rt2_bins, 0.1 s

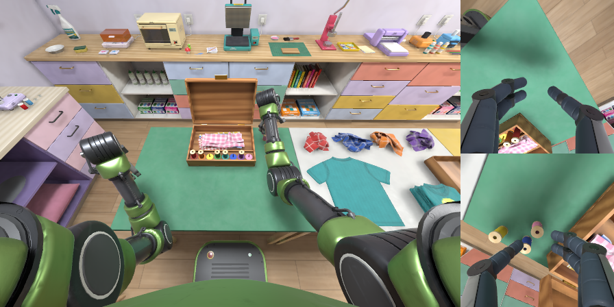R 719 -207 891, 0 1 -100, -64 77 0, 43, tips 0 -31 145, 12 30 146, -12 29 146. L 414 403 962, 0 0 -100, 67 74 0, 33, tips 0 26 145, 12 -25 146, -12 -24 146. Base. Head 0 55. Camera 106 1 1533, 57 0 -82, 0 -100 0

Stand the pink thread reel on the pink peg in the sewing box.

0 129 127 123 128 128 128 168 128 128 128 128 128 128 128 128 128 128 128 128 128 128 128 187 128 128 128 128 128 128 128 128 128 128 128 128 128 128
